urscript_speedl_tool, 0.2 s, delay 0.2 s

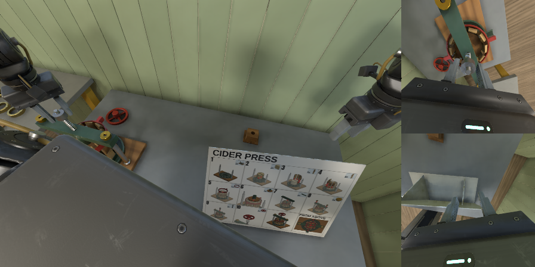R 381 370 257, 1 100 0, 98 0 18, 46. L -432 394 344, 0 100 0, -79 0 -61, 39. Base. Camera 683, 0 82 57, 100 0 0

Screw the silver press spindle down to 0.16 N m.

speedl(in_tool([0.000, 0.000, 0.000, 0.00, 0.00, 0.00]), a=5) # right
rq_move(148) # right
speedl(in_tool([0.002, 0.004, -0.004, 0.01, -0.01, -1.95]), a=5) # left
rq_move(164) # left
set_base([0.000, 0.000, 0.00])
